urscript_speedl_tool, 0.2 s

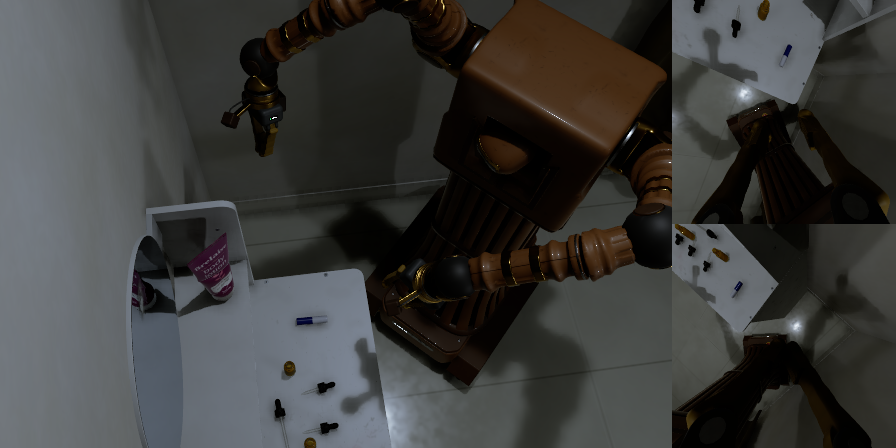R -119 1167 725, -2 95 -32, -54 26 80, 0. L 150 1202 433, -34 92 22, -69 -40 60, 36. Camera 1475, 2 90 43, 100 -2 0

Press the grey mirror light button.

speedl(in_tool([0.139, -0.010, 0.109, 0.33, 0.39, 0.52]), a=5) # right
rq_move(255) # right
speedl(in_tool([0.078, -0.086, 0.063, -0.64, 0.06, 0.08]), a=5) # left
rq_move(163) # left
